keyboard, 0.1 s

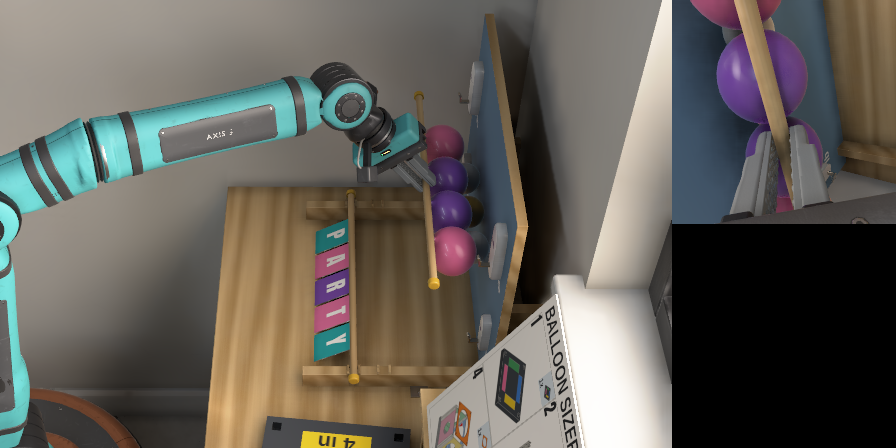R 151 1270 1277, 61 79 0, -79 61 0, 11. Camera 2358, 1 73 68, 100 -1 0

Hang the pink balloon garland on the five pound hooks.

> d12 r7 l3 x3
